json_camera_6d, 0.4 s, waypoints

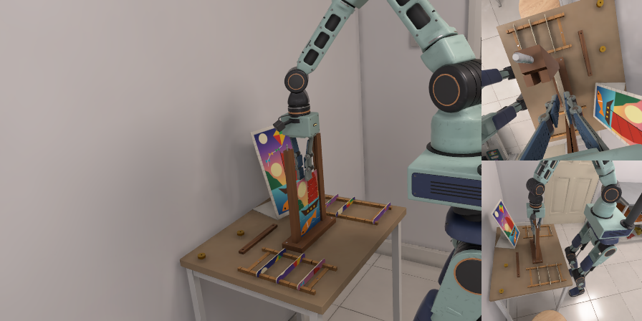R 190 37 1367, 12 94 32, -79 -11 61, 14. Base. Camera 703, -12 -94 -32
{"arm": {"position": [0.190, 0.037, 1.367], "rotation": [-0.607, 0.322, -0.727, -0.786, -0.106, 0.609], "gripper": 0.014}, "base": [0.000, 0.000, 0.000]}

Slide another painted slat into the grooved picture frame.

{"arm": {"position": [0.210, 0.026, 1.324], "rotation": [-0.608, 0.321, -0.726, -0.785, -0.109, 0.609], "gripper": 0.014}, "base": [0.000, 0.000, 0.000]}
